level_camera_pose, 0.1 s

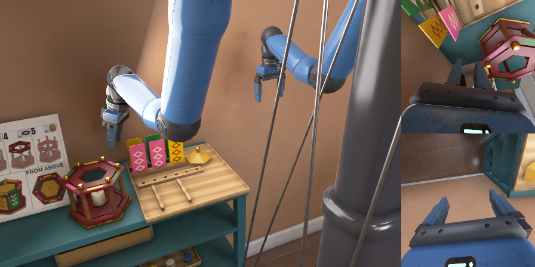R 246 432 1179, 0 100 0, -91 0 -42, 94. L -311 470 928, -28 96 7, -20 2 -98, 30. Base. Camera 1450, -2 44 90, 100 5 0
R562608545500600500409500458094 L422617482472596507480502402030 B500500500

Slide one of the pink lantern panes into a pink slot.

L426618485467594503496502400030
